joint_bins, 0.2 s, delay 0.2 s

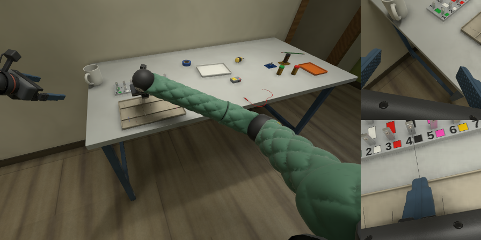R joints 56 22 -62 101 -154 84 55, 870 44 840, 65 11 -75, 15 -99 -1, 0. L joints 26 52 -8 126 -124 77 -11, 743 366 997, 72 -29 -63, -59 -73 -35, 110. Torso joints 588. Camera 142 -11 1350, 70 -13 -70, -18 -98 0

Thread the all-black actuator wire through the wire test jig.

129 127 128 126 128 126 127 0 128 128 128 128 128 128 128 255 128
